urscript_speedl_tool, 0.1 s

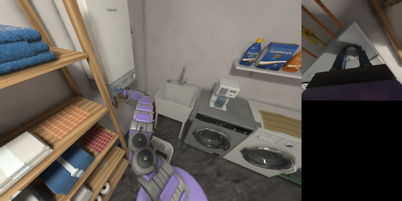R -307 552 784, -91 0 42, -36 -52 -77, 37. Base. Camera 1812, 0 66 75, 100 0 0

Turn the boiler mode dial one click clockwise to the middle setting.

speedl(in_tool([0.000, 0.000, 0.000, 0.00, 0.00, 0.00]), a=5)
rq_move(187)
set_base([0.000, 0.000, 0.00])
